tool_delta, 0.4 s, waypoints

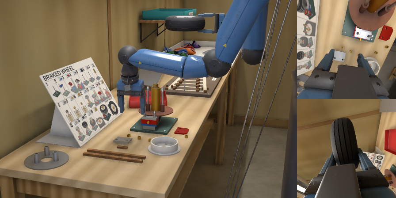R 263 154 1937, -99 0 16, 0 100 0, 68. L -64 440 1387, 5 98 20, 97 1 -25, 75. Camera 556, 0 28 96, 100 1 0

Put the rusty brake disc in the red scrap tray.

R499497499503500500490 L618557506502540493517
